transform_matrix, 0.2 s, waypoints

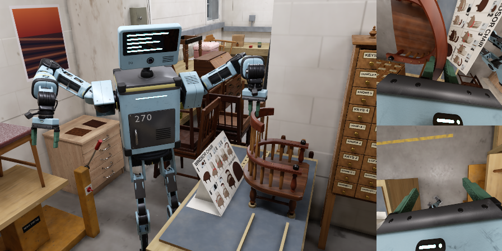R 245 -539 1154, 29 -19 -94, -56 -83 -1, 110. L 426 442 1232, 1 1 -100, -69 -72 -1, 23. Base. Camera 1633 -269 1755, -88 27 -39, 31 95 -2
right matrix: 0.777 -0.561 0.286 0.245 -0.529 -0.828 -0.188 -0.539 0.342 -0.005 -0.940 1.154; gripper: 0.110
left matrix: 0.721 -0.693 0.006 0.426 -0.693 -0.721 0.012 0.442 -0.004 -0.013 -1.000 1.232; gripper: 0.023
base: 0.000 0.000 0.000

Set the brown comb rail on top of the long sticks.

left matrix: 0.721 -0.693 0.007 0.426 -0.693 -0.721 0.012 0.442 -0.004 -0.013 -1.000 1.227; gripper: 0.000
